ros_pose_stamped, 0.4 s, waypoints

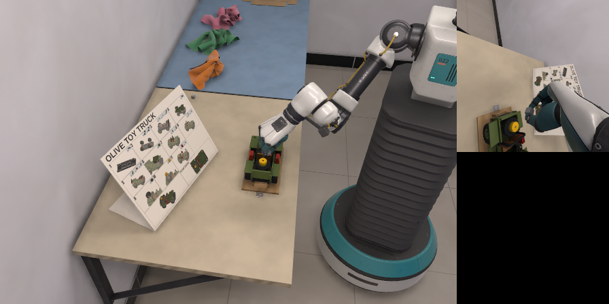R 510 -437 983, -15 -25 -96, 86 -52 0, 2, tips 15 35 124, 16 59 125, 7 45 62, -10 43 56, -22 42 51. Base. Camera 1391 -145 1877, -64 -32 -70, -44 90 -1
pose: {position: {x: 0.5103, y: -0.4368, z: 0.9826}, orientation: {x: 0.861, y: 0.486, z: -0.127, w: 0.075}}
gripper: {position: 0.0021}
thumb: {thumb_x: 0.0155, thumb_y: 0.0348, thumb_z: 0.1241}
index: {index_x: 0.0160, index_y: 0.0589, index_z: 0.1253}
middle: {middle_x: 0.0066, middle_y: 0.0450, middle_z: 0.0624}
ring: {ring_x: -0.0100, ring_y: 0.0434, ring_z: 0.0556}
little: {little_x: -0.0220, little_y: 0.0420, little_z: 0.0509}
base: {forward: 0.0000, left: 0.0000, turn_left: 0.000}

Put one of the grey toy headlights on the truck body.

pose: {position: {x: 0.5127, y: -0.4362, z: 0.9817}, orientation: {x: 0.863, y: 0.483, z: -0.128, w: 0.074}}
gripper: {position: 0.0008}
thumb: {thumb_x: 0.0159, thumb_y: 0.0454, thumb_z: 0.1207}
index: {index_x: 0.0176, index_y: 0.0483, index_z: 0.1218}
middle: {middle_x: 0.0066, middle_y: 0.0451, middle_z: 0.0624}
ring: {ring_x: -0.0102, ring_y: 0.0437, ring_z: 0.0555}
little: {little_x: -0.0216, little_y: 0.0420, little_z: 0.0508}
base: {forward: -0.0311, left: -0.0076, turn_left: -0.002}
